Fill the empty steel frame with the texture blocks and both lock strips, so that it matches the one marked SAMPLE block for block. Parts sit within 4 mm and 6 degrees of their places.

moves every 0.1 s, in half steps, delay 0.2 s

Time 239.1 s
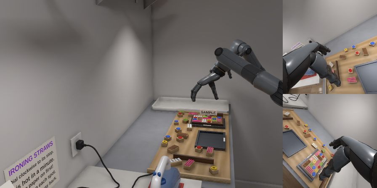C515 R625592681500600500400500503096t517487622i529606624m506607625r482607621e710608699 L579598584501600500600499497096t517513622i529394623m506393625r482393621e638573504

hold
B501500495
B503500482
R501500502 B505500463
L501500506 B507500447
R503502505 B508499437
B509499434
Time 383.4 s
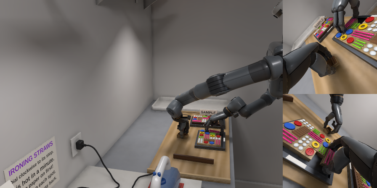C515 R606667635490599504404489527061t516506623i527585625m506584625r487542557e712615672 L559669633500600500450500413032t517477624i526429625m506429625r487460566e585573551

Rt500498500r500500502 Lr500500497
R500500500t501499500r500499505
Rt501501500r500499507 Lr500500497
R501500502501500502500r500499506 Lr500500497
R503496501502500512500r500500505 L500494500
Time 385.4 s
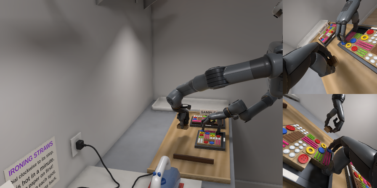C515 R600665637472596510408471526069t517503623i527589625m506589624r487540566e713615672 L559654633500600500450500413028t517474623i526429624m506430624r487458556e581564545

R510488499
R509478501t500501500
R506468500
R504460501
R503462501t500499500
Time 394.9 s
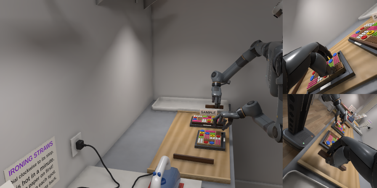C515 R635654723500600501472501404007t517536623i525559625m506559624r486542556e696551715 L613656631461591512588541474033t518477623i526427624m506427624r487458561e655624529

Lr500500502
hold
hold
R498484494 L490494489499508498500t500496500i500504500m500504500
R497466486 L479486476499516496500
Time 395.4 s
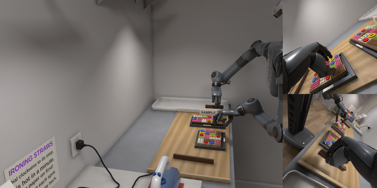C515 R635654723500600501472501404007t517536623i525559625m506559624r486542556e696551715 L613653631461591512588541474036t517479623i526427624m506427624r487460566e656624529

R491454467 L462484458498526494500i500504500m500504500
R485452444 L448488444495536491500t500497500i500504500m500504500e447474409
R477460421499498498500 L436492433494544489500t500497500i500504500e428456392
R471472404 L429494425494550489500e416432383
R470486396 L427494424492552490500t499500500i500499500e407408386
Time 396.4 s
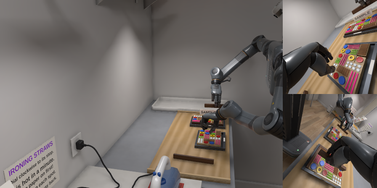C515 R625641688501600501473501404007t517536623i525559625m506559624r486542556e698544714 L588649604486597520554524420021t517472623i525434624m506435624r487459566e623594487

R481500428e469510502 L448498448490534495500t501493498i500503499m500503499r500500498e440390504
R489500455 L463498466493522498500t500501500i500499500m500499500r500500501e465432508
R493498475 L482502479495514498500r500500501
R496500476 L486500484497512499500t499504501i500498501m500498501r500500501
R494500477 L486500484497512499500
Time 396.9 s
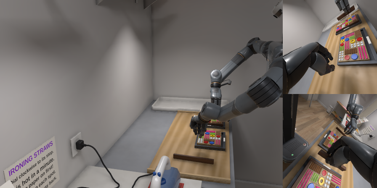C515 R618642667500600501474501403007t517536623i525559625m506559624r486542556e691547715 L574649589496599515523516404015t517468623i525436624m506436624r487460566e606563484

R492500477 L484500484496512499500e475456519
R492500477 L481500483496512499500e473454524
R494502477 L483502483495512498500
R494500477t502509497m500495498r500501500 L483500483496512499500
R491506467 L476500474494516500500
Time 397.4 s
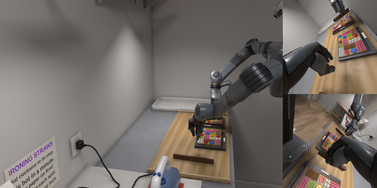C515 R617642661500600501474501403007t517536623i525559625m506559624r486542556e687548715 L569649584498599513512513402021t517472624i525434625m506434625r487460567e599551488

R488516453 L471500466491524499500
R485522446 L467502461493528498500
R483524445500498500500 L461504456493530498500
R485538450 L456508454491534499500
R488552460 L456512454492534501500
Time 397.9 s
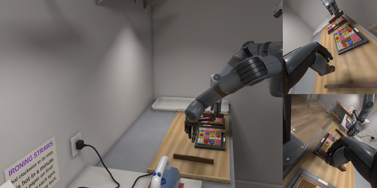C515 R614645650500600501474501403007t517535623i525559624m506559624r486543556e680553714 L562649576500600508494508400021t517472624i525434625m506434625r487460567e597548491

R493548475 L467516465492528501500
R495536487 L478518474494518500500
R500522494 L488514485496510501500
R501512497 L495510493
L499504498
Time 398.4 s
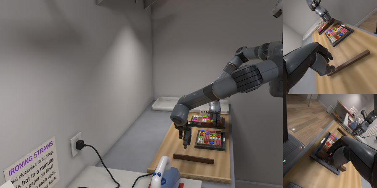C515 R611656641500600501475501403007t517535623i525559624m506559624r486543556e671561712 L552653566501600501468502405021t517472624i525434625m506434625r487460567e595555494

hold
hold
R501500502498500501500 L500502500
R505508507492498503500 L500512500
R508516510485496505500 L500526500500502500500e493510511
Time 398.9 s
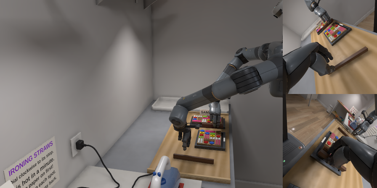C515 R611658641500600501475500403007t517535623i525559624m506559624r486543556e670563711 L552654565500600501466501406021t517472624i525434625m506434625r487460567e594556495

R506522511479496507500 L503538501
R503524509477498508500 L501542504500502500500
R503518501485500505500 L503542501
R501510496 L500534500
R497502491 L499524498
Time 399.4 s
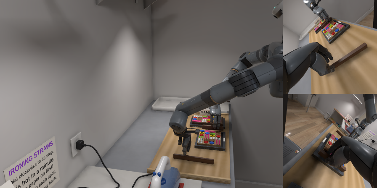C515 R612662642495599486478485404007t517535623i525559624m506559624r486543556e678571711 L552662565500600501465501406021t517472624i525434625m506434625r487460567e593560498

R495500487500498500500 L499514498t500497500i500503500m500503500
R496498489 Lt500495500i499505500m500506500
R497500492500498500500 Lt500495500i499506500
R498500494500496500500 Lt500495500i499506500m500506500
Lt500496500i499506500m500506500
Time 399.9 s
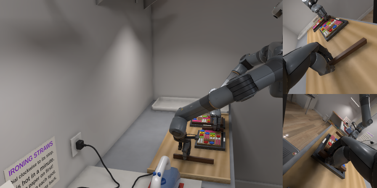C515 R611663640495598483479483404007t517535623i525559624m506559624r486543556e678573710 L552668565500600501465501406017t517470624i525436625m506437625r487460567e592564499

R498498501501496496500 L500494500t501500500i499506500m500501500
R498498505499494492500 L500486500t501497499i500502499m500502499
R493498505499496485500t500510497 L500470500t501492497i500503498m500503497r500500498
R490498501499498479500 L498456501t501487496i500504497m500505497r500500497e502470489
R488496502500500477500 L498450501e502464489
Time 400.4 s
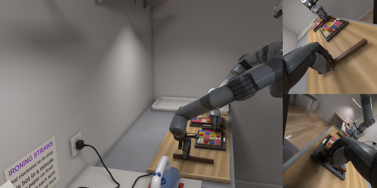C515 R611663640498599483482483403007t518535623i525559625m506558624r486543556e675573710 L552666565500600501465501406009t517468624i524442626m506442625r487460567e593563499

R489498500503500478500 L500452500t500490497r500500497
R489498500507500485500 L502462499r500500497
R489498500509502495500 L500474500
R490500497506504500500 L501486502r500500497
R493500498505504502500 L500494500
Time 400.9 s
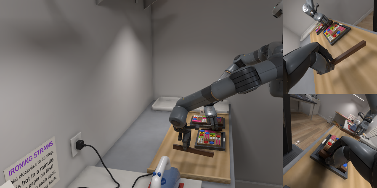C515 R609663640517598485480489403007t517535623i525559625m506558624r486543556e666573707 L552655565500600500465500406007t517466623i525442624m506442624r487460563e594556495

R496500499505502502500
R497500499505502502500t500507498i500495499m500497499 Lr500499497
R499500498505502502500t500502500i500498500m500499500
R497502499504500501500t500499500i500501500m500501500
R498502501504500499500t500499500i500502500
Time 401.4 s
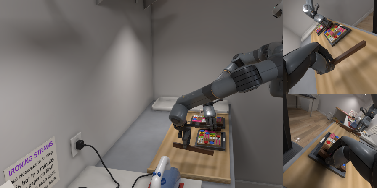C515 R607663640515598490477494403007t517535623i525559625m506558624r486543556e664571707 L552653565500600501465501406007t517466623i525442624m506442624r487460559e594555495

R498500501t500499500i500503500m500503500 Lr500499499
R501496502t500499499m500503500
R503492501t500498499
R502486499t500498500r500499502
R501478497i500501500r500498506
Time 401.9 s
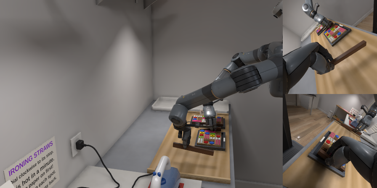C515 R607662640515599493477496403012t517533624i525562625m506561624r486543556e663570707 L552653565500600501465501406007t517466623i525442624m506442624r487458557e594555495

R502468499m500501501r500497506
R503462501r500498507
R504464499r500499505
R502468499
R500478500
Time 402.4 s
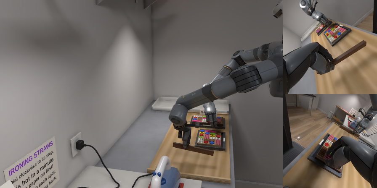C515 R607656640515599493477496403015t517531624i525563625m506563625r487540563e665566709 L552653565500600501465501406007t517466623i525442624m506442624r487458556e594555495

R500490500r500500501
R500496500
hold
hold
hold
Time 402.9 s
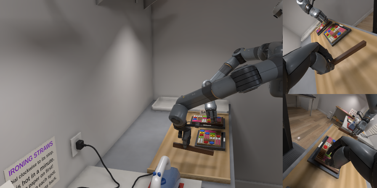C515 R607651640515599493477497403015t517531624i525563625m506563625r487540567e666563710 L552653565500600501465501406007t517466623i525442624m506442624r487458556e594555495

L511496507500492500500
L522492514500484500500
L533490522498474501500
L544494529497464499500
Re500500500 L547496532499462498500e507466491
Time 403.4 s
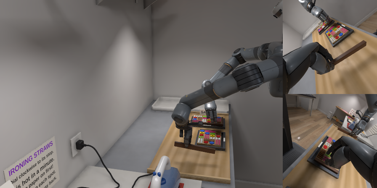C515 R607651640515599493477496403015t517531624i525563625m506563625r487540567e665563710 L555652567500600500473500404007t517466623i525442624m506442624r487458556e595553494

L544498529500464500500
L542498528500466500500
L538498525502470499500
L535498522504476499500
L533500520504478499500
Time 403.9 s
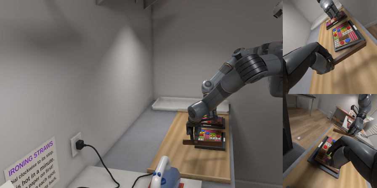C515 R607651640515599493477496403015t517531624i525563625m506563625r487540567e665563710 L567651575502600499506499400007t517466623i525442624m506442624r487458556e597545492

L530502519502478499500
L533502520500472500500
L547502530500462500500
L560500538502452499500
L563500541502446499500m500504499r500499500
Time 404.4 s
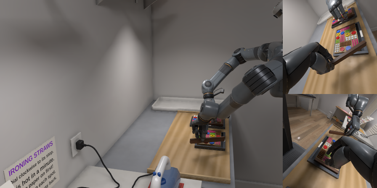C515 R607651640515599493477496403015t517531624i525563625m506563625r487540567e666563710 L575651580503600500526500403007t517466623i525442624m506442624r487458556e602554485

L564500543502446499500
L565500545504446499500
L567500544503446501500e525598534
L567504544503446501500e524602549
L566508543502450499500
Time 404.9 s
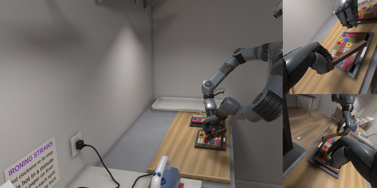C515 R607651640515599493477496403015t517531624i525563625m506563625r487540567e666563710 L592651591504600503568499427007t516466623i525442624m506442625r486457556e612578484

L560512538501456497500
L549514531500464500500
L538518523500474500500
L524520515500482500500
L513516508
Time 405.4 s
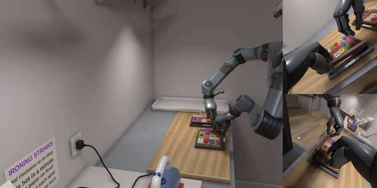C515 R607651640515599493477496403015t517531624i525563625m506563625r487540567e665563710 L609654602502600507594500465007t516466623i525442624m506442625r486457556e620603499

L506510504500498500500
hold
hold
hold
L502510493503500508500
L504520488507500514500
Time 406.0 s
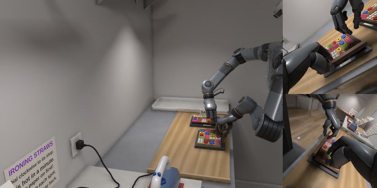C515 R607651640515599493477496403015t517531624i525563625m506563625r487540567e665563710 L611657604502600507596500471007t516466623i525442624m506442625r486457556e623608503

L507524489509500518500
L506524494508500523500
L501518497505500515500
L494508502e494498502
L491504503500498500500e491498505
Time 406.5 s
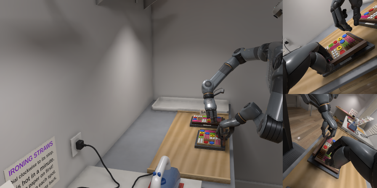C515 R607651640515599493477496403015t517531624i525563625m506563625r487540567e665563710 L612661602488599512595515472007t516466623i525442624m506442625r486457556e627608500

L491500503
hold
L500498500500498500500
L502500499498496501500
L505500502496494501500
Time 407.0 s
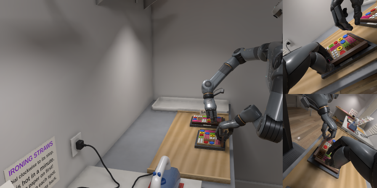C515 R607651640515599493477496403015t517531624i525563625m506563625r487540567e665563710 L610662603486598513595517473007t516466623i525442624m506442625r486457556e626608501

L504500505492496501500
L503500508487498498500
L499500509486498496500
L499498509487500494500
L499498509491502493500
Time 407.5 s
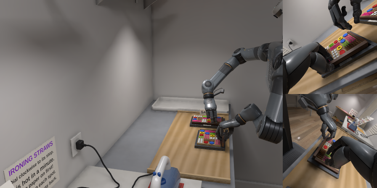C515 R607651640515599493477496403015t517531624i525563625m506563625r487540567e665563710 L611662603486599506596515475007t516465623i525442624m506442625r486457556e627611505

L499498509495502493500
L501500508498502494500
L501500508500504494500
L498500507500504494500
L497502503501502496500t501493498i500503499m500504498
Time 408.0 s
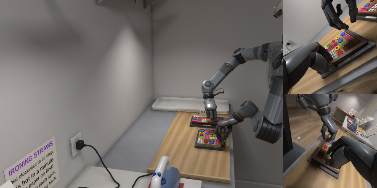C515 R607651640515599493477496403015t517531624i525563625m506563625r487540567e665563710 L611662605491600499596508473007t516465623i525442624m506442625r486457556e626612509

L499502503501502496500t500497500i500501500m500501500
L501502502501500496500t500501500i500499500m500499500
Lt500501500i500498500m500498500
L501500502499500498500t500501499i500497500m500497500
L501498502t501501499i500497500m500497500
